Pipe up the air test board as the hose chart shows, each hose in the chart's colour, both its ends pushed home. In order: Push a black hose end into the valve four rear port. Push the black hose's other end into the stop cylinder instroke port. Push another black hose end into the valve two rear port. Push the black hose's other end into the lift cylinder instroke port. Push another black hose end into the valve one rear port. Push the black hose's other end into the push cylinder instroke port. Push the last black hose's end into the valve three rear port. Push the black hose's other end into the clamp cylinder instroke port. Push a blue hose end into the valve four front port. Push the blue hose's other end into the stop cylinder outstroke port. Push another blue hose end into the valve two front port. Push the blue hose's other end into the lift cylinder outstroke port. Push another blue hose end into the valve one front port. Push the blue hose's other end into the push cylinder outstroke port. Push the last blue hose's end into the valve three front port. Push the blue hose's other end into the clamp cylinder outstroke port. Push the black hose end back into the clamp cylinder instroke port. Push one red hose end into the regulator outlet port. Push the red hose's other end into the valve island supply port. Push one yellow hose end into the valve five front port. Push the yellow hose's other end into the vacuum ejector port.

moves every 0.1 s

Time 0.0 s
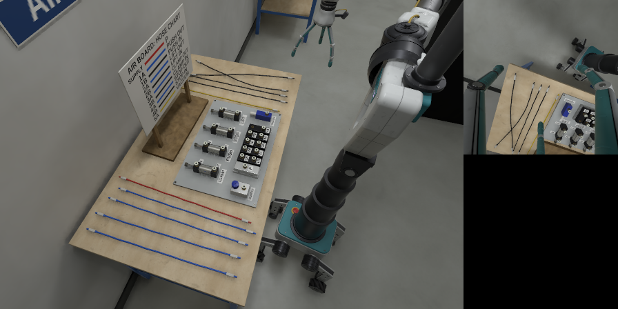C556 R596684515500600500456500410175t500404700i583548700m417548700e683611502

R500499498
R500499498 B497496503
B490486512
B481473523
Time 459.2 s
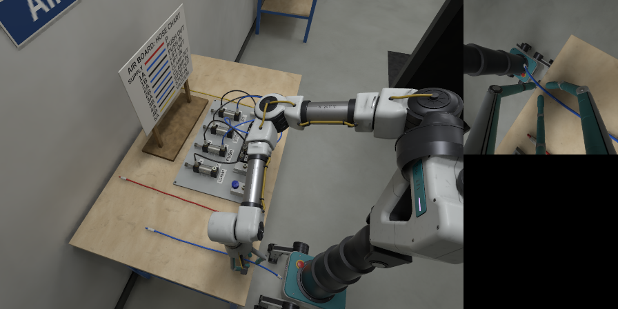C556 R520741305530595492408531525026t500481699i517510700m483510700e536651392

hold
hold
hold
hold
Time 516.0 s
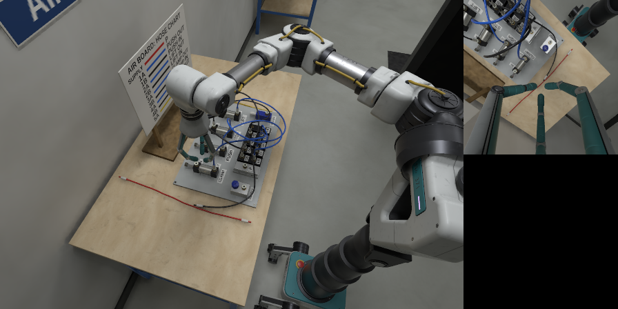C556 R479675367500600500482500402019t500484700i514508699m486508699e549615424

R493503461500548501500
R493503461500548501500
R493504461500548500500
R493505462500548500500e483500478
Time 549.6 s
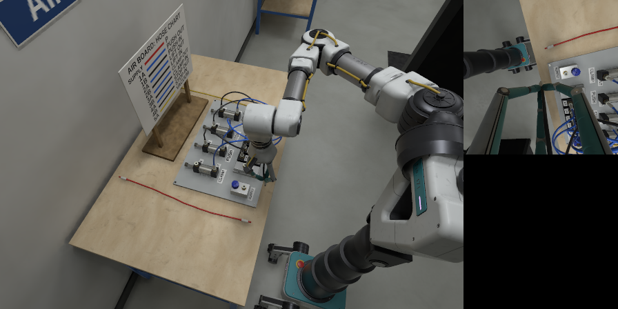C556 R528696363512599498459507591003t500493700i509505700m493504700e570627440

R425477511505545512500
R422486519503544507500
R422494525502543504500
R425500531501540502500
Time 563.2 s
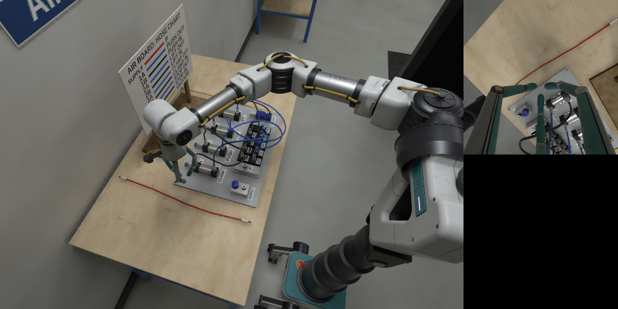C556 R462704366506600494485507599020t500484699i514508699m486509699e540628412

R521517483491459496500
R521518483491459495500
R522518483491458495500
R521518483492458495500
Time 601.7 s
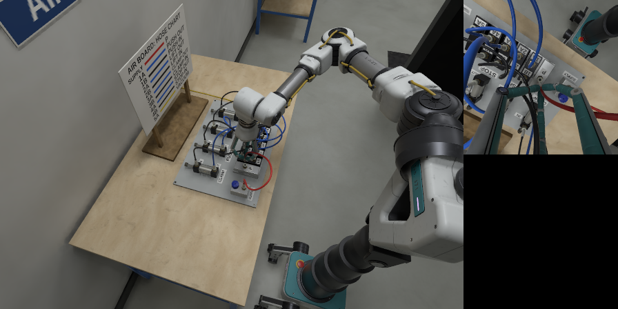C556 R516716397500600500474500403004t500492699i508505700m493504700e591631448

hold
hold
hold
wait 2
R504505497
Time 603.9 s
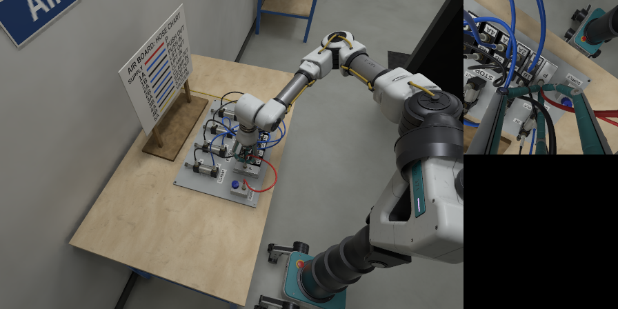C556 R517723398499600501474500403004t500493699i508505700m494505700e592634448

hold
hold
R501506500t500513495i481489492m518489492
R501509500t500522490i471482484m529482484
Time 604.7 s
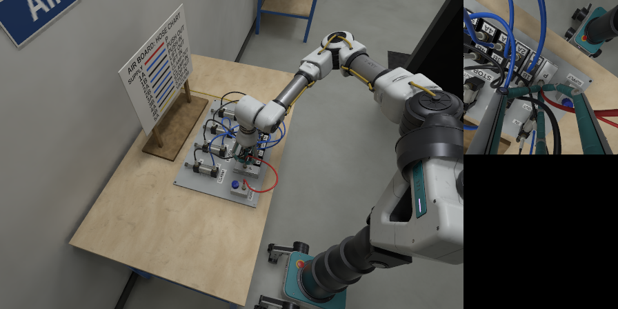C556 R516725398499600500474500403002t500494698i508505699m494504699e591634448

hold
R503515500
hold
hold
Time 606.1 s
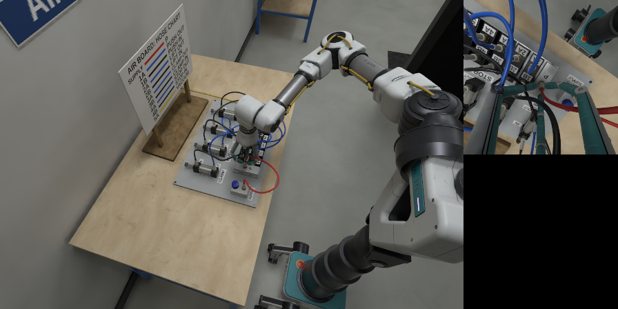C556 R517725398500600500474500403021t500483700i515508700m485509700e591634448

R502484498499497500500t500492500i505504500m492504500
R502476498500494500500t500492500i505504500m493504500
R503469498500492500500t500495501i503503500m496502500
R504462498500490500500t500499500i498499499m501499499
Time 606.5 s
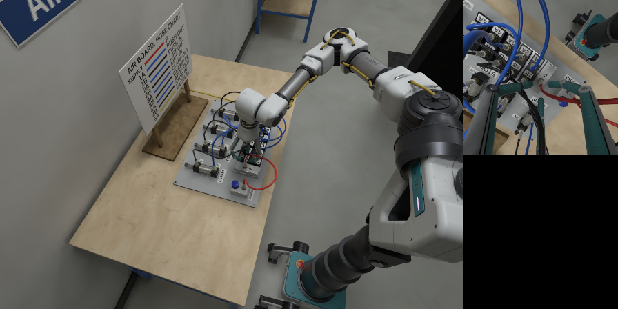C556 R517717398499600500481500402038t500474700i520513700m477514700e592632449

R505456497500488499500t500513496i484490495m516490495
R505450496500486499500t500524492i472483489m528483489
R505446496500485499500t500526491i469482486m532481486e505476504
R504441496500487500500t500489504i513509504m489507504e506474504
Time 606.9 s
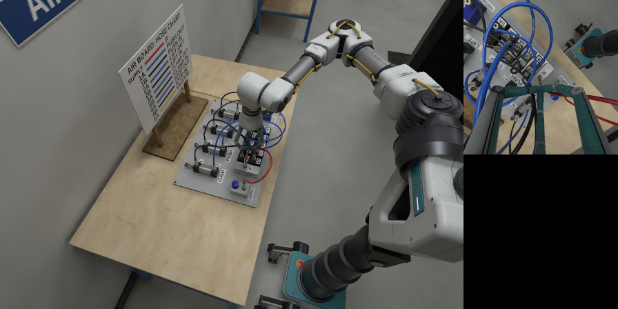C556 R519700397500600500497500400000t500493694i504501695m496501694e594626450

R505437497500490500500i517512506m484510507
R505437497500493499500i514510504m486509505
R504438498i504502501m496503501
R503444498
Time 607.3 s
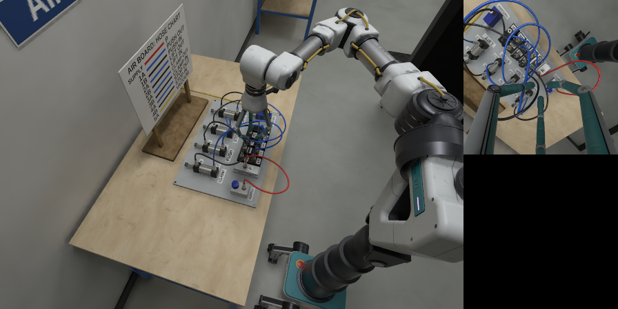C556 R520679397500600500505500400031t500479699i519511700m481511700e594617450

R503453498
R503467499
R502480499500500500500
R501490499
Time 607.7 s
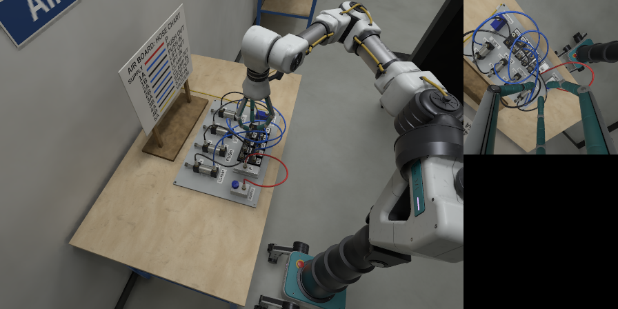C556 R521669397500600500505500400031t500479699i519511700m481511700e593612450

hold
hold
hold
hold
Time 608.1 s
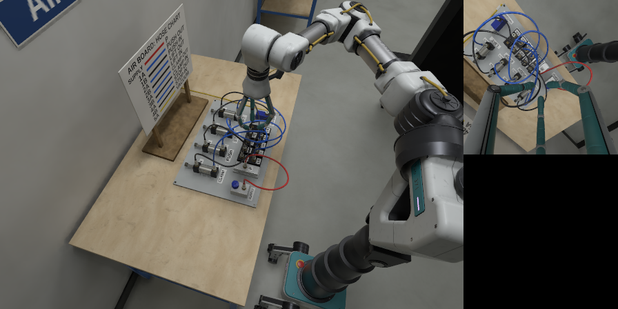C556 R521668397500600500505500400031t500479699i519511700m481511700e593612450

hold
hold
hold
hold
hold
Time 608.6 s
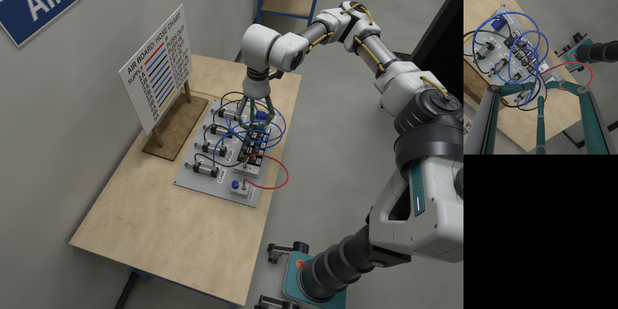C556 R521668397500600500505500400031t500479699i519511700m481511700e593612450

B500496500
B500488500
B500476500
B500465500
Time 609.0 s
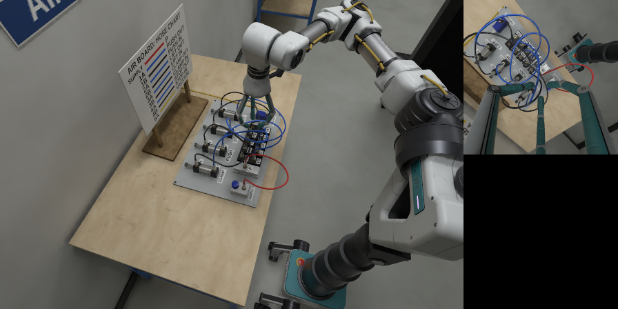C556 R522668400500600500505500400031t500479699i519511700m481511700e596612454

B500455501
B500448501
B499443501
B499441500
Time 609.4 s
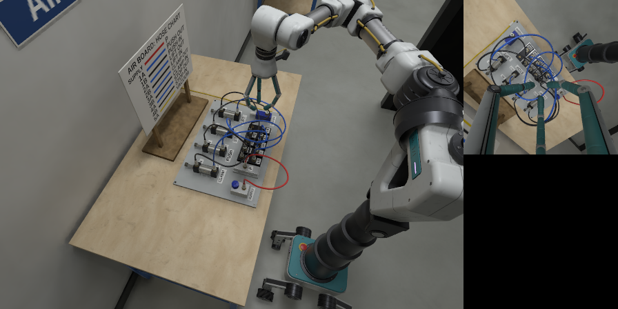C556 R529668422500600500505500400031t500479699i519511700m481511700e603612475

B500442500
B500444501
B500449501
B500455500
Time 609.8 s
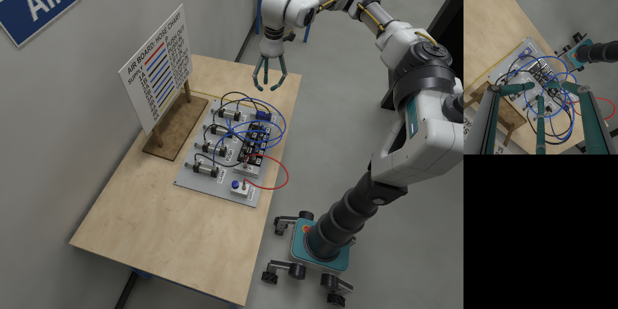C556 R535668443500600499506499400031t500479699i519511700m481511700e609612498

B500463500
B500473500
B500484500
hold
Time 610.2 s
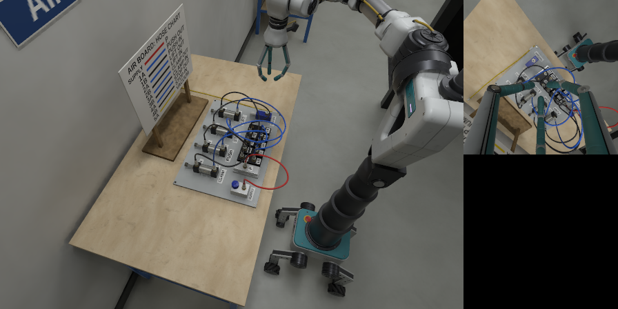C556 R540668458500600499505499400031t500479699i519511700m481511700e611612509

hold
hold
hold
hold
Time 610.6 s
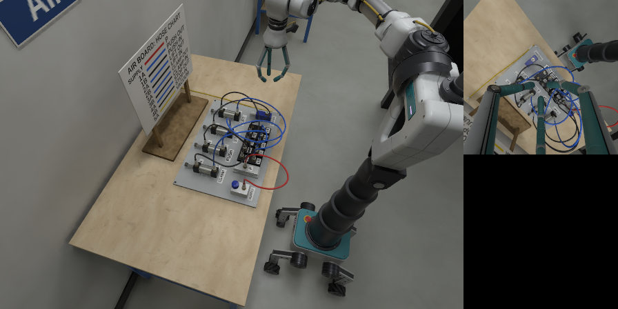C556 R539668455500600500506500400031t500479699i519511700m481511700e610612509

hold
hold
hold
hold
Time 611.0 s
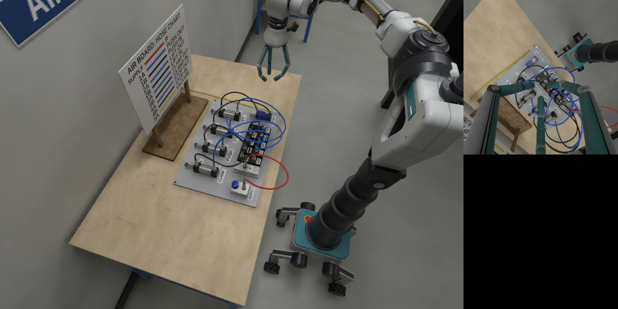C556 R540668457500600500506500400031t500479699i519511700m481511700e612612510

hold
R501500509500508500500t500501500i498499500m502499500
R501502521500517500500t500504500i495497500m504497500
R501505537500529500500t500504500m504497500
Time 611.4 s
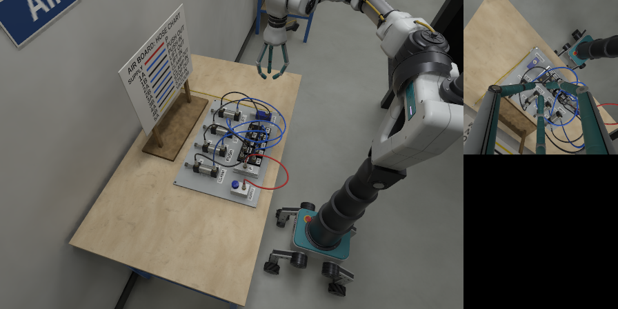C556 R539669461500600500494500400024t500481699i516509700m484509700e614612510

R500507548500537500500i496498499m504498499
R500508557500544500500t500510497i486492495m514492495
R500509561501547500500t500501500i500501500m501500500
R500509563501549500500i504503502m496502502
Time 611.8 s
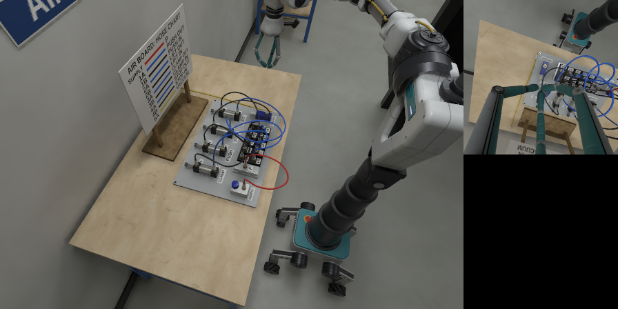C556 R539672481500600499446499416011t500486698i510506698m490506698e623614512

R500510564501549500500
R500510564501550500500e519502502
R500510563501549500500i501500500e515501500
R499514560501548499500e506502501
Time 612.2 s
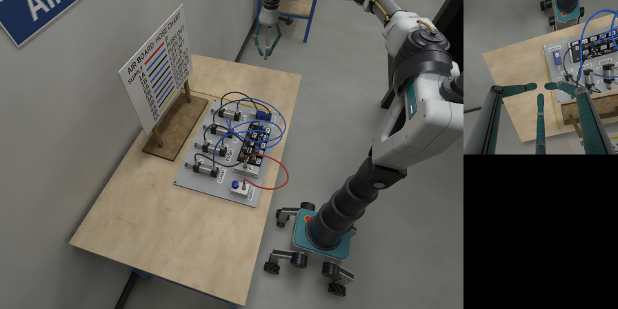C556 R539676503500600499408500460019t500484699i514508700m486508700e629615513

R497521554501545497500e496505500
R493536544501540493500
R488551533501534489500
R484566521500528485500
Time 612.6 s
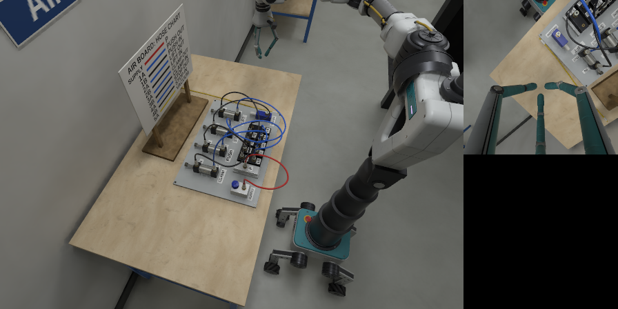C556 R537689518509600497401510506020t500484699i514508700m486508700e624618512

R482572511499524483500
R482570498499520484500e439526481
R482560486499516487500e445522480
R484543473500510491500e459519482
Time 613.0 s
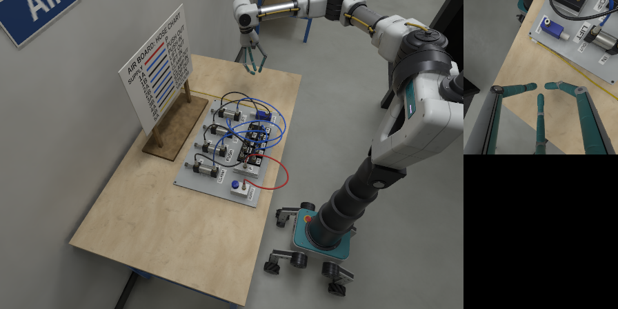C556 R531712518527596490408528528020t500484699i514508700m486508700e604626507

R486527467500506495500e473513487
R490513470e486508492
R494506479
R497501488
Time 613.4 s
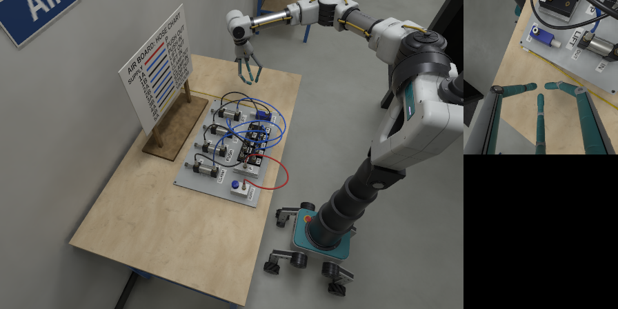C556 R528718509529595490410531531020t500484699i514508700m486508700e597629504

hold
hold
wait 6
R502498499
hold
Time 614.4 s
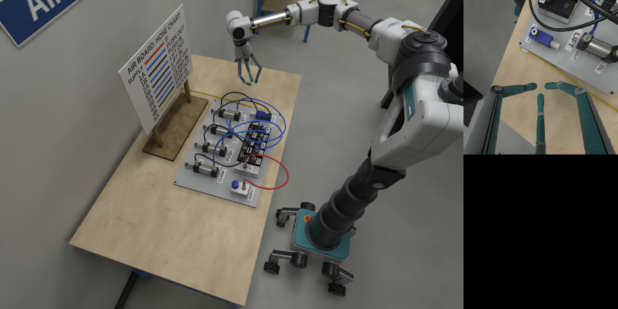C556 R528718508529595489410531531020t500484699i514508700m486508700e596629503

hold
hold
R498509494497501501500t500502501i497498500m503498500
R496521489493502503500t500504501i495497500m505497500
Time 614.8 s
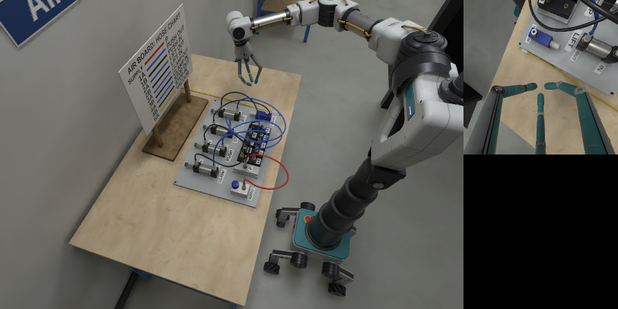C556 R527719507529595488410531531016t500485700i512507700m488507700e597630503

R493537483488502505500t500505500i495497500m505497500
R491547479485503506500t500506500i495497500m505497500
R491550479484503506500t500506500i495497500m505497500
R492548481486503506500t500506500i495497500m505497500
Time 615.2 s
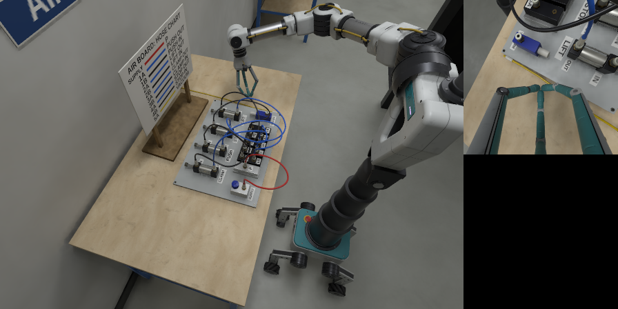C556 R524735500522593471409531529001t500493700i506503700m494503700e594638501

R495538486491502504500t500502499i498499499m502499499
R498528491495501503500t500507498i492496497m508496497
R499516495t500506498i493496497m507496497
R501508497
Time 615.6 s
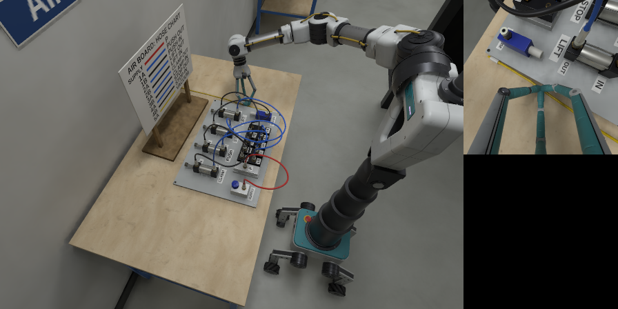C556 R522745497519591464409530528000t500495700i505503700m495503699e591644497

hold
R503501498t500508497i490494496m510495496
R511501495e507499504
R522501492e520495512
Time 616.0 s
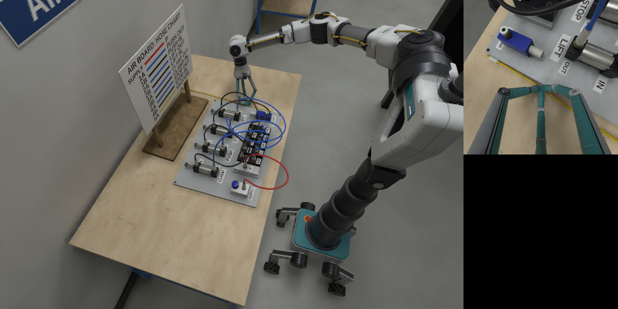C556 R523745497518592464409529528000t500495699i505503700m497503699e592645498

R537500488500499500500
R550500485m508494497
R559500483
R564500482500499500500
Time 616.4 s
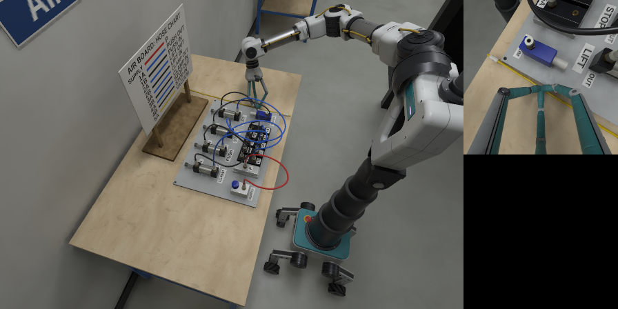C556 R539745492518592465408529527000t500495699i505503700m496503699e607641505

R566500481
R567500480
R566500480499499499500e552484511
R564501480
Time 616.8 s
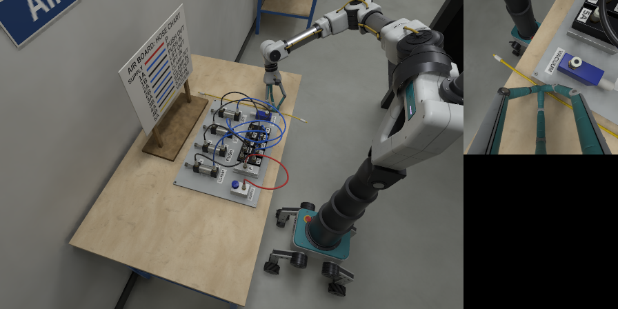C556 R560745486518592465408528526000t500495699i505503700m496503699e627637511

R556501482499499499500
R547500485500499499500
R533500489
R522501493500499499500
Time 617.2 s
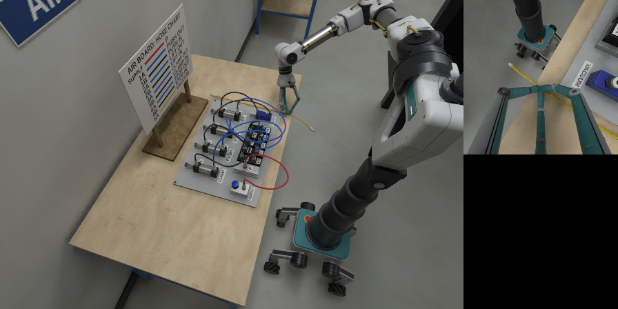C556 R574745482519592465407528525000t500495699i505503700m496503699e640632512

R511501496t500504498i494496497m505496498
Rt500497499i501500499m499500499
Rt500493500i505503500m494503500
Ri506503501m494504501
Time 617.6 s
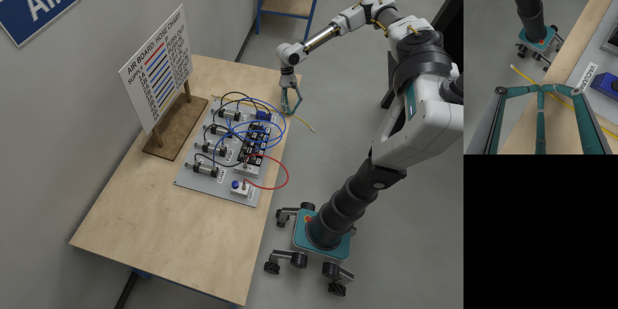C556 R576745482519592465407529525005t500490699i507504698m493504699e642632512

Ri506503501m496503501
R502499497t500497500i507504501m495503501
R501498497503500499500t500493500i512507501m489506501
R500496496507499497500i511507501m487506501
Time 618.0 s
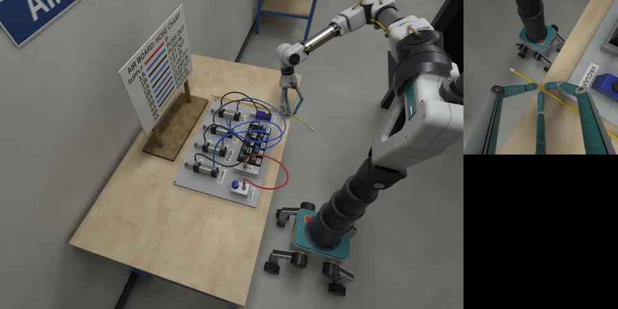C556 R576745482520592467408529525021t500483699i518510700m489507698e642632512

R498493496512498495500t500496500i503502500m487507502
R496491495515498494500i498499500m490506502
R495490495516498495500m493504502
R496490495514498495500i498499500m500500501
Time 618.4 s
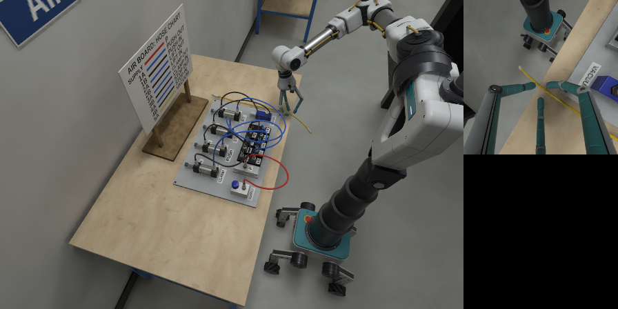C556 R575743482526595482409530528031t500481699i518510700m477513700e638633512

R498493495511499496500m505497500
R499495497507499497500m506497499
hold
hold
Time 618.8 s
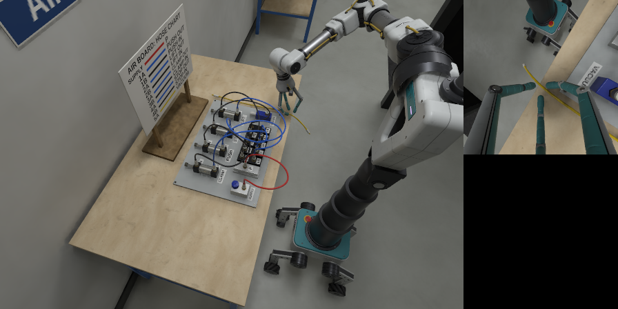C556 R575741481529595490410531529026t500481699i517510700m483510700e634635512

hold
hold
hold
hold
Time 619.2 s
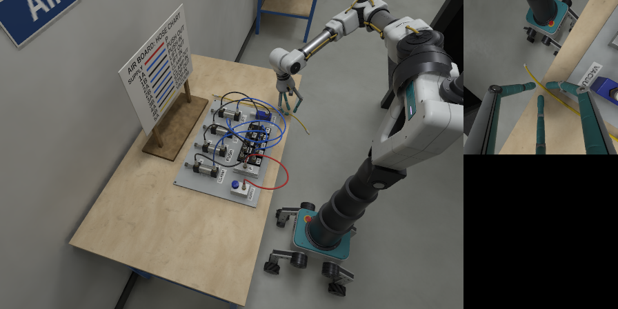C556 R575741481530595490410531529026t500481699i517510700m483510700e634635512

hold
hold
R502499498
R512499494501500501500
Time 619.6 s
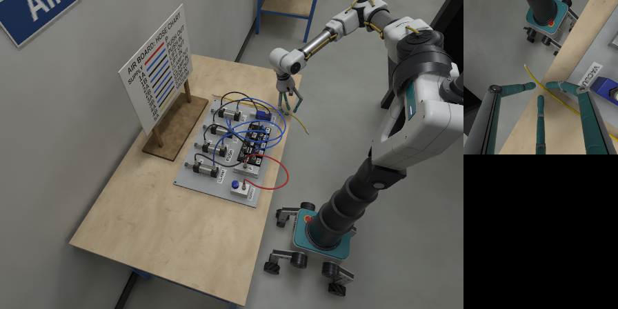C556 R575741481529595490410531529026t500481699i517510700m483510700e634635512

R524501490501500502500
R539505485501500503500
R549511481501500504500
R550522481501499505500
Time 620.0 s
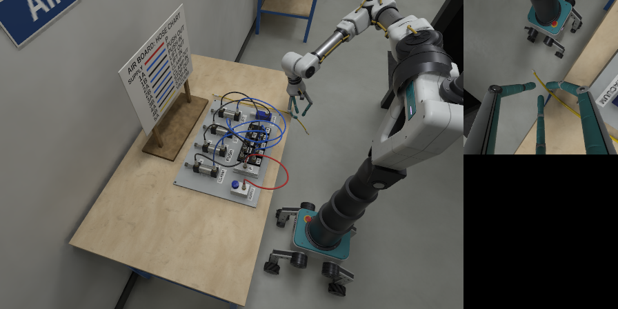C556 R588744477526596492408527530026t500481699i517510700m483510700e643632512

R544531483501499505500
R532536487501499504500
R520534491
R510525495500500502500
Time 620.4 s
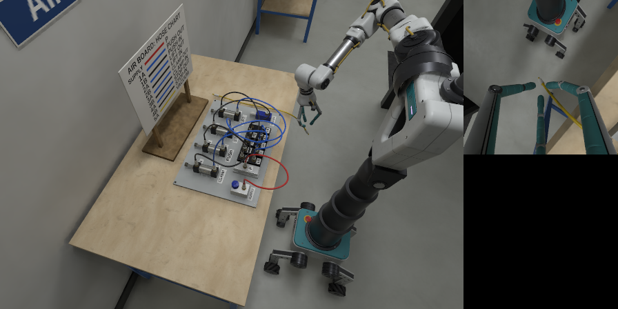C556 R598756473522597493407523529026t500481699i517510700m483510700e649633511

R505516497
hold
hold
hold
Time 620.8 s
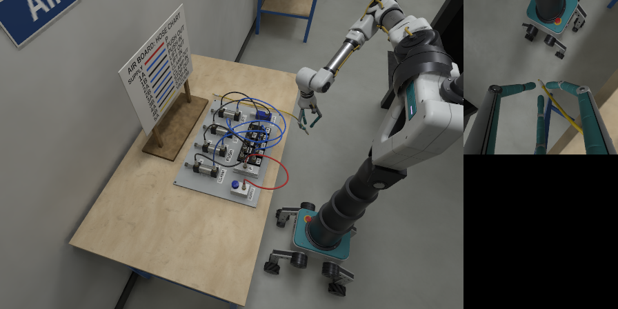C556 R598759473521597493407523529026t500481699i517510700m483510700e649634511

hold
hold
hold
hold
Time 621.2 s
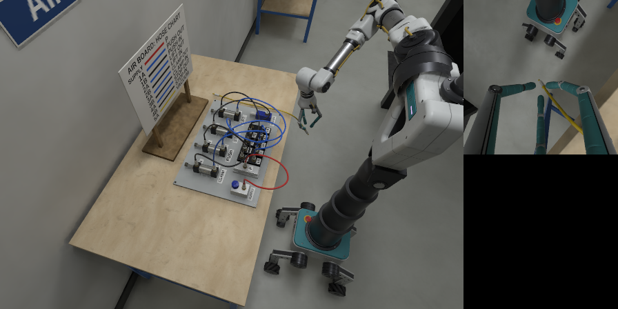C556 R598759473521597493407522529026t500481699i517510700m483510700e649634511

hold
hold
hold
hold
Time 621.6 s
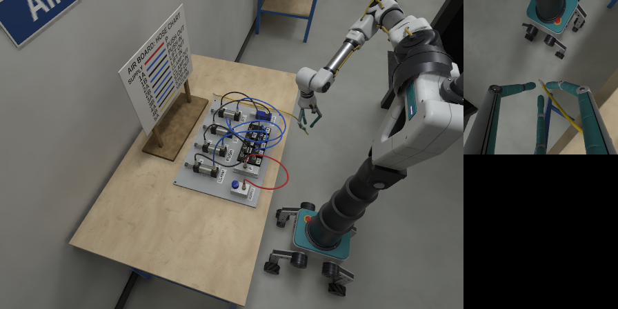C556 R598759473521597493407522529026t500481699i517510700m483510700e649634511

hold
hold
R499505499499500497500e490503500
R497512500498500494500
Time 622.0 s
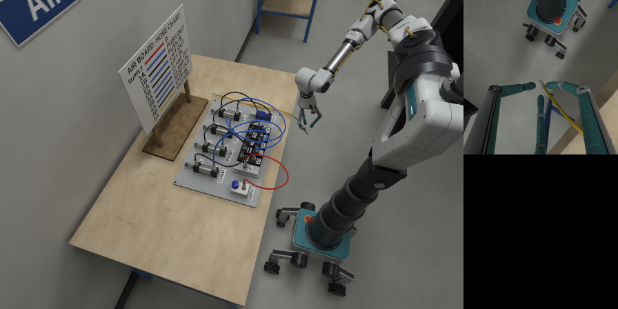C556 R598760473523597492407524529026t500481699i517510700m483510700e648635511

R494519501497500490500
R493521501496501489500t500502500i497498500m502498500
R495517500497501491500i497498499m503498499
R497510500498500494500t500504499i494497498m506497498
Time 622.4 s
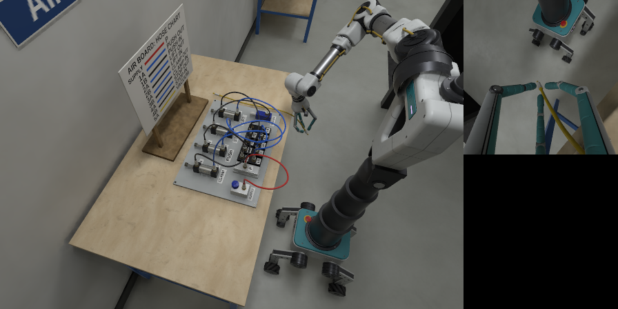C556 R597767473534593488411536528021t500483699i514508699m485508699e639640511

R499504499t500503500i498499500m502499500
Rt500503499i496498499m503498499
Rt500500501i501500501m499500501
Rt500502500i498499500m502499500
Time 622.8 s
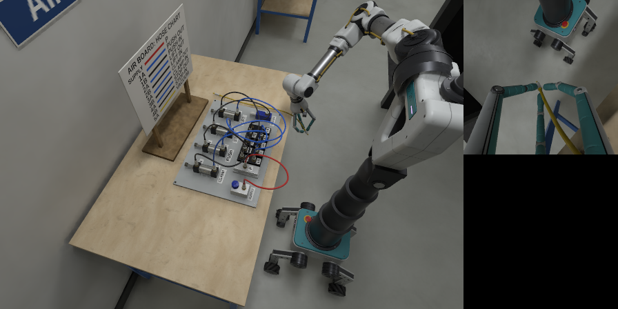C556 R597767473535593488412537528015t500485699i512507699m488507699e637642510

Rt500503499i497498499m503498499
Rt500503501i497498501m502499501
Rt500503501i498499501m502499501
Rt500503501i498499501m502499501
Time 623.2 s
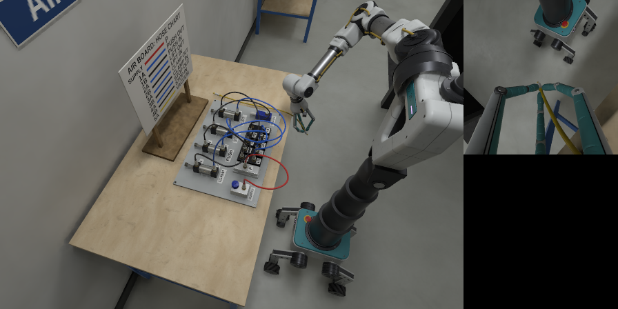C556 R597767473535593488411537528008t500489700i509505700m490505699e637642510

Rt500506500i496498500m504498500
Rt500501500i495497500m501500500
Rt500505498i494496498m506497498
Rt500506498i493496497m508496497
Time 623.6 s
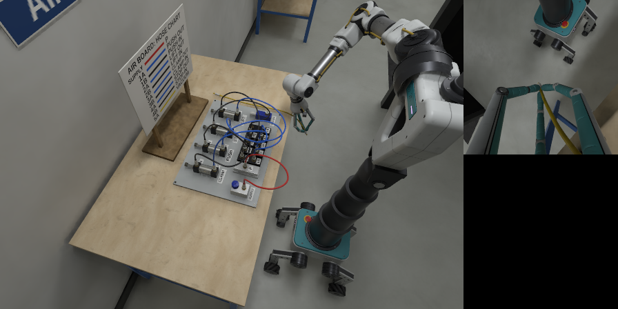C556 R597767473535593488411537528005t500492699i507504700m491505700e637642510

hold
hold
R499486499501499504500t500506498i492495497m509495497
R497470500502497508500i491494496m510494496
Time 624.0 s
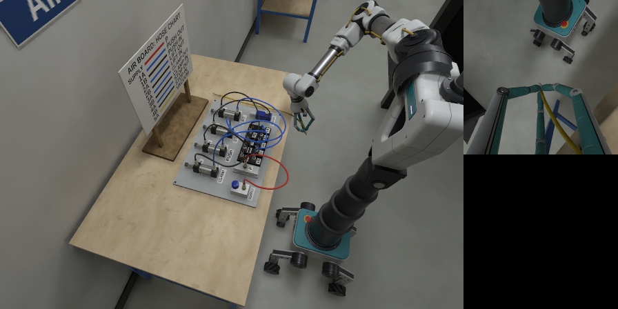C556 R596765473533593488411535527004t500493699i507504700m491505700e637641510

R495450500502493512500t500507498
R493436501502490515500
R490426502500487514500m511494496
R486421504497483512500t500507497i490494496
